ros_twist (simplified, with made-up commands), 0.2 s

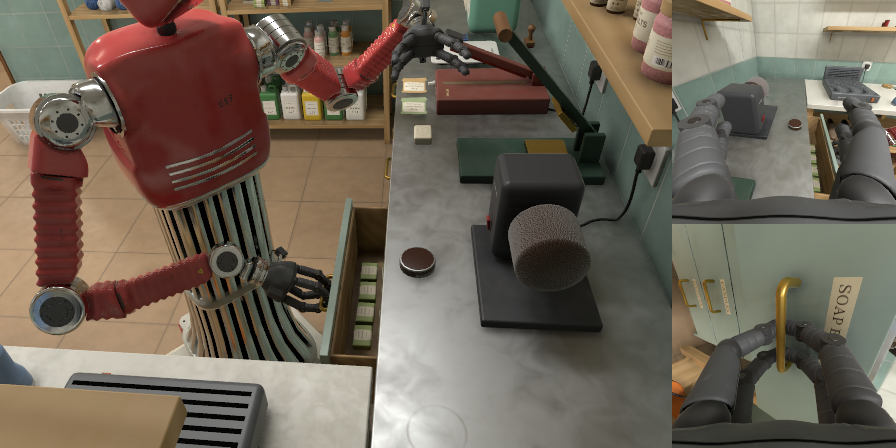R 390 69 70, 57 65 -51, 33 39 86, 0, tips 19 -8 146, 18 2 144, -18 3 144, -18 -6 146. L 331 431 474, 79 -61 -7, -61 -79 0, 126, tips 18 74 147, 18 -74 147, -18 -74 147, -18 74 147. Camera 1081 -366 963, -63 44 -64, 62 78 -7

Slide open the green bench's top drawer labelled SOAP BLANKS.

right_twist: {linear: {x: -0.150, y: -0.149, z: 0.001}, angular: {x: 0.03, y: 0.03, z: 0.10}}
right_gripper: {position: 0.000}
right_thumb: {thumb_x: 0.000, thumb_y: 0.000, thumb_z: 0.000}
right_index: {index_x: 0.000, index_y: 0.000, index_z: 0.000}
right_middle: {middle_x: 0.000, middle_y: 0.000, middle_z: 0.000}
right_ring: {ring_x: 0.000, ring_y: 0.000, ring_z: 0.000}
left_twist: {linear: {x: 0.000, y: 0.000, z: 0.000}, angular: {x: 0.00, y: 0.00, z: 0.00}}
left_gripper: {position: 0.126}
left_thumb: {thumb_x: 0.000, thumb_y: 0.000, thumb_z: 0.000}
left_index: {index_x: 0.000, index_y: 0.000, index_z: 0.000}
left_middle: {middle_x: 0.000, middle_y: 0.000, middle_z: 0.000}
left_ring: {ring_x: 0.000, ring_y: 0.000, ring_z: 0.000}
